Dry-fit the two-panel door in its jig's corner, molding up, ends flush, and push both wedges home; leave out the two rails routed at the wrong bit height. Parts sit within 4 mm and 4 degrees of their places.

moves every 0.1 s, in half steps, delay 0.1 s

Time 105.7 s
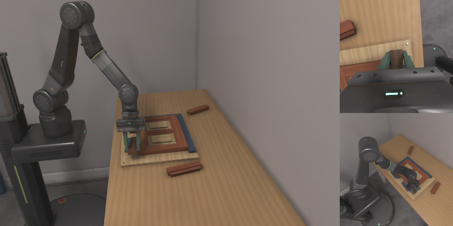C525 R459652485501595468400500495036e412525533

R498524500
R496516500
R498508502
R498504502
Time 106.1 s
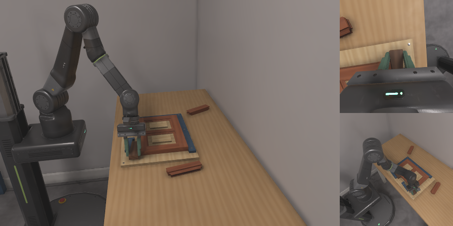C525 R460657485502595469400501494036e415527532

hold
hold
hold
R498498500500500500510
hold
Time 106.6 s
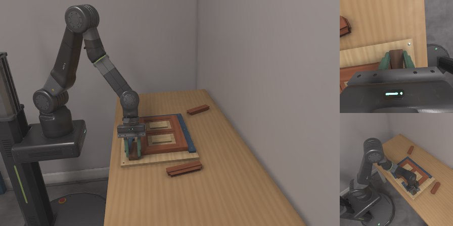C525 R459658484502595469400501494036e415527532

R498500502
hold
R500498492
R502498476
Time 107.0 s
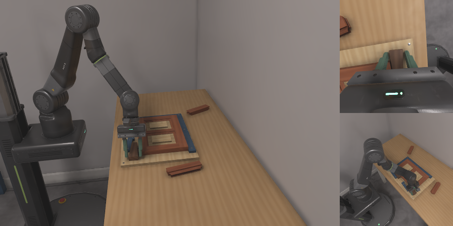C525 R460658483502595469400501494046e415527531

R504498466
R504498466
R502498476
R500498490
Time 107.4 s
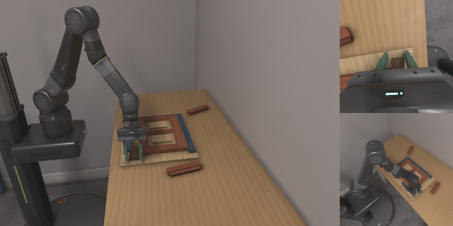C525 R460658477502595469400501494046e416528528

hold
hold
R496500502500500500460
R498500502500500500460
R498498500500500500460
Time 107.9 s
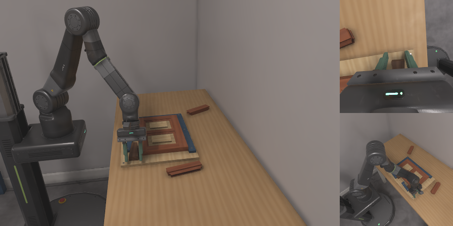C525 R460658477502595469400500494043e416529527

R498498500500500500468
hold
R498498502
hold
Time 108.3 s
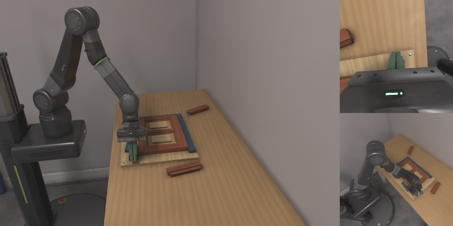C525 R461658477502595469400500494000e416529527

hold
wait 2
R496498510
R496498520
R496498528
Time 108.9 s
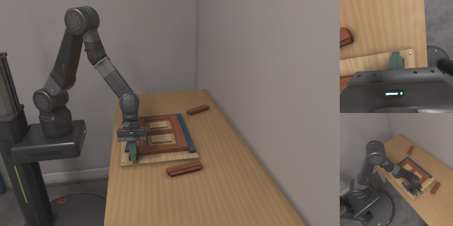C525 R460658479502595469400500494000e416528528

R494500532
R494500532
R494498530
R494498526
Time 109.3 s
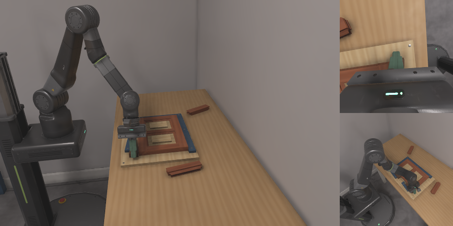C525 R460658485502595469400500494000e415527532

R496500522
R498500518
R496500514
R496500510
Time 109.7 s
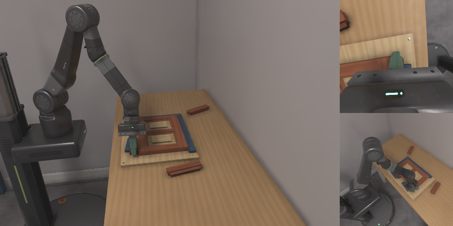C525 R459658489502595469400501494000e415526534

R496500508
R496500508
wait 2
R498498502
R498492498
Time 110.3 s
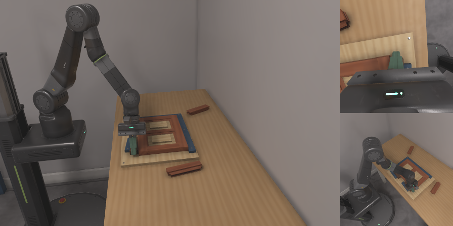C525 R459658489502595468400501495000e415526534

R498476496
R496458498500500500540
R490432504500500500540
R482412510500500500540
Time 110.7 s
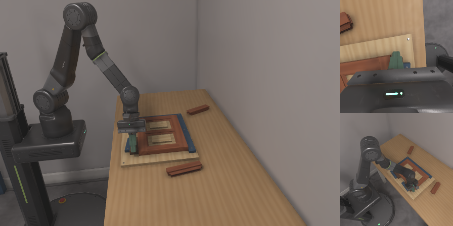C525 R459652488502595469400500494000e408522536

R470406518500500500540
R462412522500500500540
R462428522500500500540
R466446518500500500540
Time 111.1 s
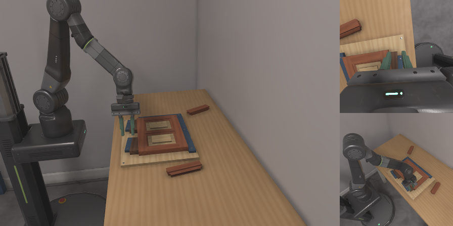C525 R453632492503595469400501494049e390514542

R476464512
R484476508
hold
R498496502
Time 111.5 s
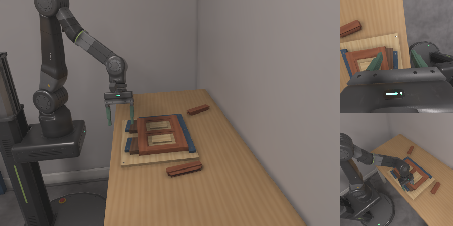C525 R448625495503595469400501494079e383512544

hold
hold
hold
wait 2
R500502500
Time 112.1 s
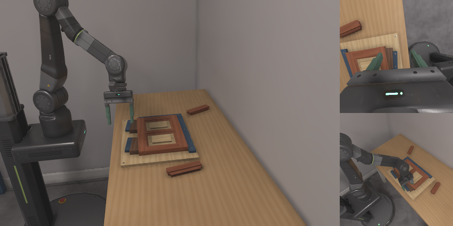C525 R448625495502595469400501494079e383512544

hold
hold
R498498502
hold
hold
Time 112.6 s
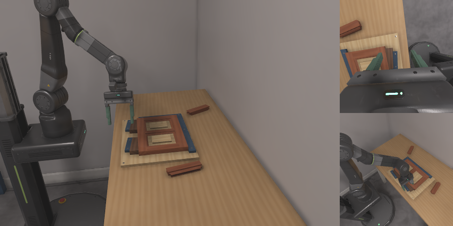C525 R448625495502595469400501494079e383512544

hold
hold
hold
hold
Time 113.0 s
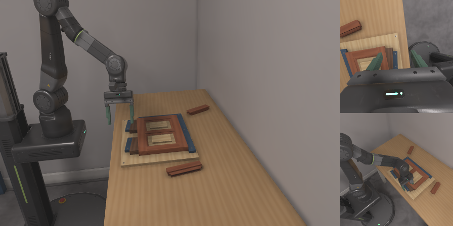C525 R448625495502595469400501494079e383512544

hold
hold
hold
hold
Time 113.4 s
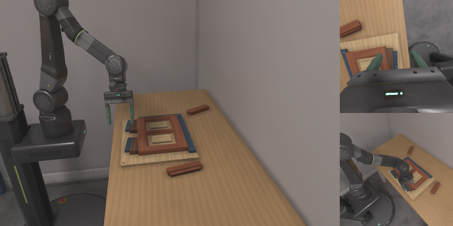C525 R448625495502595469400501494079e383512544

done
